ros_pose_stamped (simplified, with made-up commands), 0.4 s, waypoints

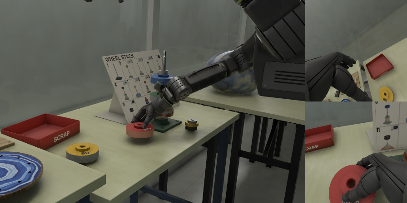R 508 -218 790, 26 65 -72, 76 -60 -26, 69, tips 13 1 105, 17 80 106, 3 84 105, -11 80 102, -23 78 91. L 567 -52 1225, 0 0 -100, -100 0 0, 81, tips 13 10 103, 18 -89 104, 3 -90 105, -11 -90 102, -24 -88 86. Base. Camera 112 876 1207, 29 -92 -27, -95 -31 5
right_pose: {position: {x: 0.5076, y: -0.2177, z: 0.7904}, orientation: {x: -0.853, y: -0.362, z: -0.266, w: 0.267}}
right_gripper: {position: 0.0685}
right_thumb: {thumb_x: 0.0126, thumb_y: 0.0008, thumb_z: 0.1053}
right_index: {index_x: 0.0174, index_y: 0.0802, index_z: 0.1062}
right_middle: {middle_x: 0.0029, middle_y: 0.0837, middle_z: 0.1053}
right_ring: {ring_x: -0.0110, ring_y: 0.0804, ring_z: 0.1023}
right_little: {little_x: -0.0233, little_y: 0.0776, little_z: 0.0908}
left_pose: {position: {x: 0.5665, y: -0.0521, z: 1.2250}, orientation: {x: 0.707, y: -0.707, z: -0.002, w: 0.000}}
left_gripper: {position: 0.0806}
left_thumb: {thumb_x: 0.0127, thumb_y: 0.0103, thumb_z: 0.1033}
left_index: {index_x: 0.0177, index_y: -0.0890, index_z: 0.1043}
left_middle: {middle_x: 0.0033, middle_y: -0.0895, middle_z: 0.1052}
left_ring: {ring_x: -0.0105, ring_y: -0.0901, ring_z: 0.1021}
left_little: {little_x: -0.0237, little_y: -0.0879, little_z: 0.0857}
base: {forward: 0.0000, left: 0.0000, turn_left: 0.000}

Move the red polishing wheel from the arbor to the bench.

right_pose: {position: {x: 0.5058, y: -0.2187, z: 0.7735}, orientation: {x: -0.855, y: -0.358, z: -0.266, w: 0.264}}
right_gripper: {position: 0.0548}
right_thumb: {thumb_x: 0.0135, thumb_y: 0.0307, thumb_z: 0.1034}
right_index: {index_x: 0.0177, index_y: 0.0645, index_z: 0.1073}
right_middle: {middle_x: 0.0032, middle_y: 0.0727, middle_z: 0.1054}
right_ring: {ring_x: -0.0091, ring_y: 0.0741, ring_z: 0.1031}
right_little: {little_x: -0.0236, little_y: 0.0787, little_z: 0.0900}
left_pose: {position: {x: 0.5668, y: -0.0516, z: 1.2248}, orientation: {x: 0.707, y: -0.707, z: -0.001, w: 0.000}}
base: {forward: -0.0002, left: 0.0001, turn_left: 0.000}
